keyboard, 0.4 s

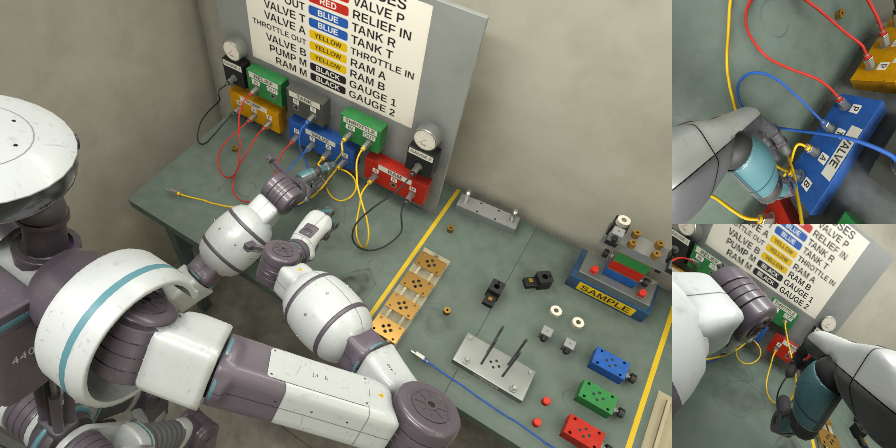R -17 1120 783, 23 90 36, 51 -43 75, 19, tips 24 31 133, 26 86 135, 9 55 93. L -7 1163 1051, 73 8 68, 28 -94 -19, 37, tips 21 -29 153, 34 -86 155, 9 -87 155. Base. Camera 2067, 1 80 59, 100 -2 0

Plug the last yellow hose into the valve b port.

R> x1 L> d11 f1 w3 k4 e1 l6
